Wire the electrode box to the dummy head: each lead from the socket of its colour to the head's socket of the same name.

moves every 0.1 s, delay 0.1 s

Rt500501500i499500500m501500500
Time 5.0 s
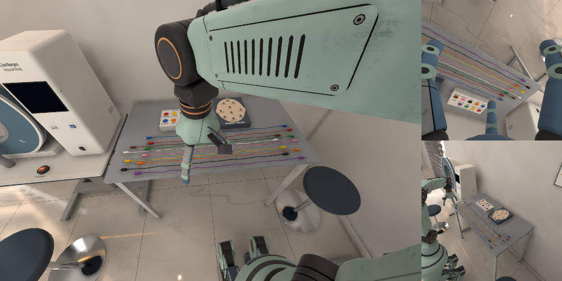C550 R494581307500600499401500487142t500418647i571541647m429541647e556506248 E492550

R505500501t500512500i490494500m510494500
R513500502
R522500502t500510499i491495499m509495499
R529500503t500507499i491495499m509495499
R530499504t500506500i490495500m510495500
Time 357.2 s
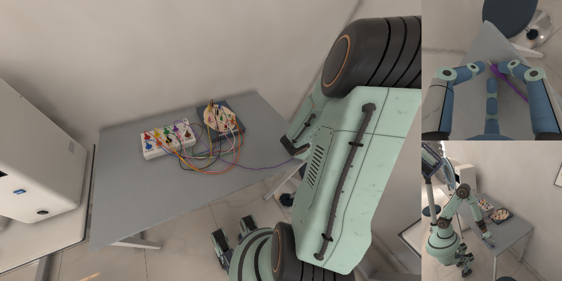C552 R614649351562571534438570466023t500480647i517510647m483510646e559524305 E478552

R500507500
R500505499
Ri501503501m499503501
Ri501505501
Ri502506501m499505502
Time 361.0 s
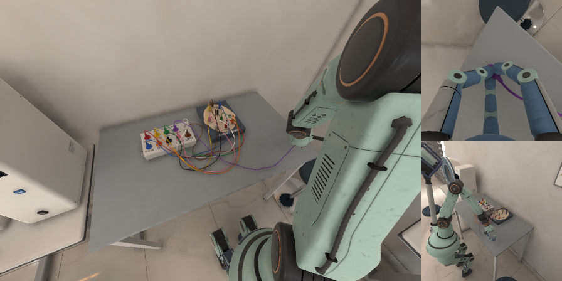C552 R607636356553579530430561463003t500494644i511504646m489504646e554515291 E478552

R489495510498501507500t500506497
R489495511497501507500
R487495512497501507500m523495486
R484495514497501508500
R481494516496502510500
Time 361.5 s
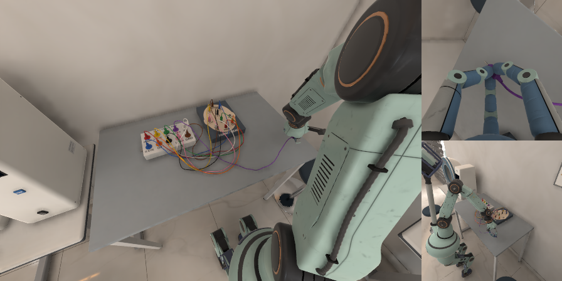C552 R599633362542587524422549461003t500494645i511504646m489504646e553515291 E478552

R478493519495502512500
R473493524494502515500i476494485
R469494527493503517500t500505497
R467495528493503517500m524494486
R467495527493502517500
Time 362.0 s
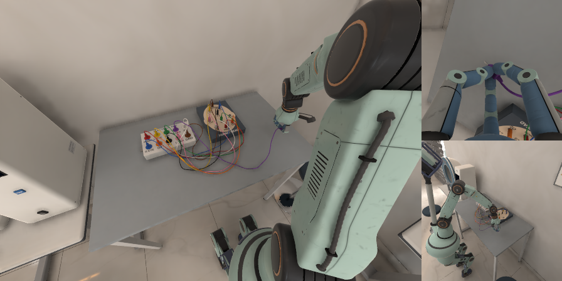C552 R587630372524596515412528461003t500494644i511504646m489504646e553518297 E478552

R467496527493502518500t500505498
R468497527494503518500
R469498527494503517500m524495486
R468499528493503517500t500504498
R468500528493503517500
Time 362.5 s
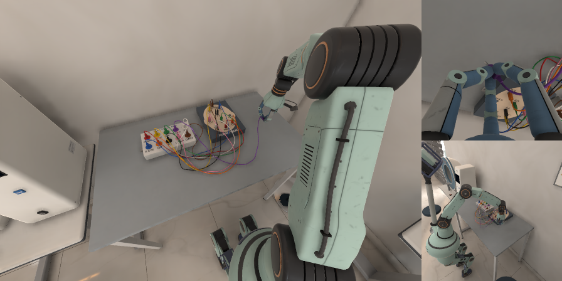C552 R566627387490600500407491464003t500494645i511504646m489504646e556528310 E478552

R468502527493503517500
R468503526493504518500
R468504526493504517500
R469505525494503516500i475495485
R471507523495503515500m524495485
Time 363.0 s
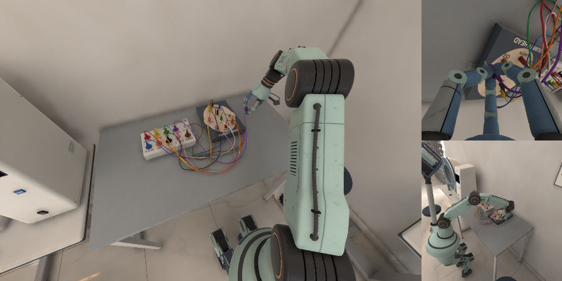C552 R547627402460591488413458473003t500494645i511504646m489504646e559547327 E478552

R475509520495503514500t500503498
R478510517495502512500i475494484m525495485
R482510513496502510500
R485511509498502507500
R490511505499501504500
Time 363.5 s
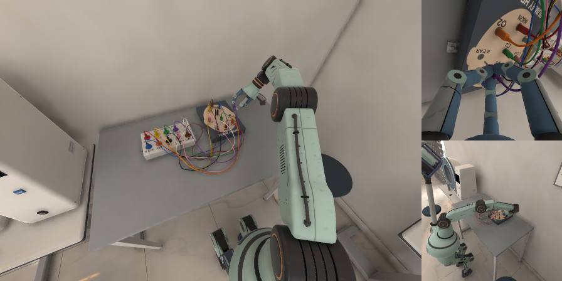C552 R534630411441579482424438480003t500494645i510504646m489504646e560569337 E478552

R494509503t500503499
R497505502
R499502500
hold
R501500500i475495484
